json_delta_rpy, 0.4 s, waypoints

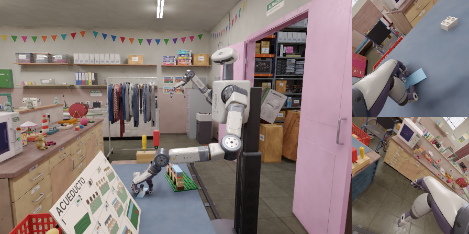R 339 -477 451, 0 0 -100, 100 0 0, 96, tips 15 -12 123, 21 106 124, 4 106 125, -13 107 122, -28 104 102. L 583 412 8, -2 0 -100, -98 18 2, 15, tips 17 -25 106, 17 -68 107, 7 -44 69, -10 -40 61, -21 -40 56. Base. Camera 491 1399 522, -7 -99 -13, -100 7 0

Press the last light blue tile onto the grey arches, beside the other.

{"right": {"position": {"x": 0.3, "y": 0.3, "z": 0.0}}, "left": {"position": {"x": -3.2, "y": -3.1, "z": 16.7}, "rotation": {"roll": -0.2, "pitch": 0.6, "yaw": 0.0}, "grip": 0.01, "thumb": {"thumb_x": 0.9, "thumb_y": -5.7, "thumb_z": -1.5}, "index": {"index_x": 0.9, "index_y": 6.5, "index_z": -1.9}, "middle": {"middle_x": 0.0, "middle_y": 0.0, "middle_z": -3.4}, "ring": {"ring_x": 0.0, "ring_y": -0.4, "ring_z": -3.3}, "little": {"little_x": -0.3, "little_y": -0.8, "little_z": -2.9}}, "base": {"forward": 0.0, "left": 0.1, "turn_left": 0.0}}
